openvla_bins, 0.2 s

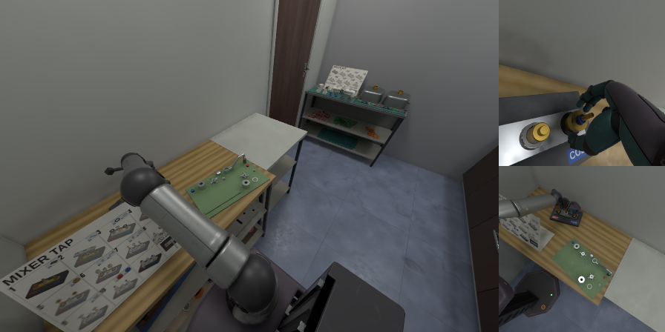R -545 64 917, -1 72 70, -43 -63 64, 45, tips 15 17 124, 24 77 125, 6 77 126, -10 39 63, -22 39 57. Base. Camera 756, 0 -73 -68

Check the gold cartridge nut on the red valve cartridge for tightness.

127 110 108 128 123 123 119 128 128 128 128 128 128 128 128 128 128 128 128 128 128 128 128 128 128
